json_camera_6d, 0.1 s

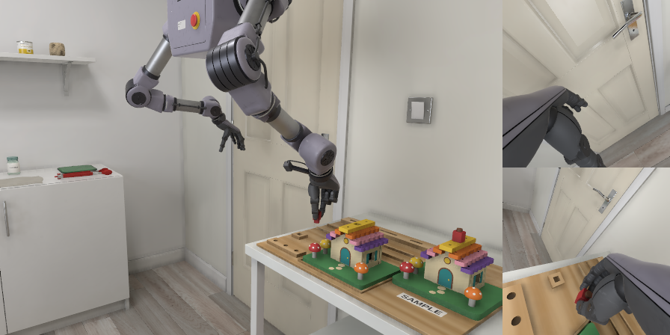R 188 133 1102, -3 98 19, 38 -16 91, 16, tips 15 32 124, 22 63 125, 5 63 124, -12 43 56, -28 40 51. L -88 -86 1750, -1 98 19, -80 10 -59, 96, tips 15 12 123, 26 -105 124, 5 -106 125, -16 -106 122, -40 -102 103. Base. Camera 1237, 1 -98 -18
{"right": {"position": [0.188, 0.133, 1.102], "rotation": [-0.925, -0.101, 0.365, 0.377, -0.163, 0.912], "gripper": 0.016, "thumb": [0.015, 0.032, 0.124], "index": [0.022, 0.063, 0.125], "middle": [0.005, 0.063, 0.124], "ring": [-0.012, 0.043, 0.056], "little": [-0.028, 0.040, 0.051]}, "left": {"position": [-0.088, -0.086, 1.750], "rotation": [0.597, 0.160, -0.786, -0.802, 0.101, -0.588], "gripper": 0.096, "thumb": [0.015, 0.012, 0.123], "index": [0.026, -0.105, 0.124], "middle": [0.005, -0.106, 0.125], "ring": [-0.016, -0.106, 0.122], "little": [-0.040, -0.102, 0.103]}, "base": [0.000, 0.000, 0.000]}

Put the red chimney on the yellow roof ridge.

{"right": {"position": [0.198, 0.127, 1.083], "rotation": [-0.758, -0.141, 0.637, 0.652, -0.128, 0.747], "gripper": 0.001, "thumb": [0.017, 0.043, 0.120], "index": [0.021, 0.058, 0.123], "middle": [0.005, 0.057, 0.122], "ring": [-0.012, 0.042, 0.056], "little": [-0.028, 0.040, 0.051]}, "left": {"position": [-0.088, -0.086, 1.751], "rotation": [0.597, 0.162, -0.786, -0.802, 0.101, -0.588], "gripper": 0.096, "thumb": [0.015, 0.012, 0.123], "index": [0.026, -0.105, 0.124], "middle": [0.005, -0.106, 0.125], "ring": [-0.016, -0.106, 0.122], "little": [-0.040, -0.102, 0.103]}, "base": [0.000, 0.000, 0.000]}
